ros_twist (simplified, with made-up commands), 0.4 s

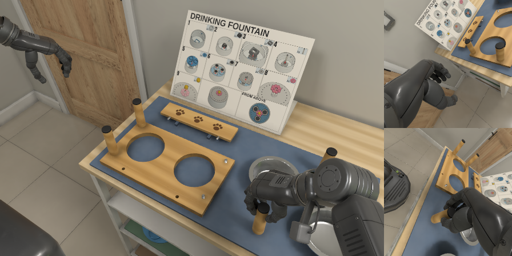R 399 -299 100, 0 -1 -100, 17 99 0, 19, tips 15 31 124, 21 64 125, 4 65 125, -12 59 122, -27 61 109. L 441 350 215, -1 0 -100, -87 50 0, 46, tips 15 -16 124, 21 -77 125, 4 -78 125, -12 -78 122, -27 -80 109. Base. Camera 64 -334 681, 59 37 -71, 51 -86 -2

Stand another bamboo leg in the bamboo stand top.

right_twist: {linear: {x: -0.001, y: 0.002, z: 0.047}, angular: {x: 0.00, y: 0.00, z: 0.00}}
right_gripper: {position: 0.004}
right_thumb: {thumb_x: -0.002, thumb_y: -0.011, thumb_z: 0.003}
right_index: {index_x: 0.001, index_y: 0.002, index_z: 0.001}
right_middle: {middle_x: 0.000, middle_y: 0.000, middle_z: 0.000}
right_ring: {ring_x: 0.000, ring_y: 0.000, ring_z: 0.000}
right_little: {little_x: 0.000, little_y: 0.000, little_z: 0.000}
left_twist: {linear: {x: 0.000, y: 0.000, z: 0.000}, angular: {x: 0.00, y: 0.00, z: 0.00}}
left_gripper: {position: 0.046}
left_thumb: {thumb_x: 0.000, thumb_y: 0.000, thumb_z: 0.000}
left_index: {index_x: 0.000, index_y: 0.000, index_z: 0.000}
left_middle: {middle_x: 0.000, middle_y: 0.000, middle_z: 0.000}
left_ring: {ring_x: 0.000, ring_y: 0.000, ring_z: 0.000}
left_little: {little_x: 0.000, little_y: 0.000, little_z: 0.000}
cmd_vel: {linear: {x: 0.000, y: 0.000}, angular: {z: 0.000}}
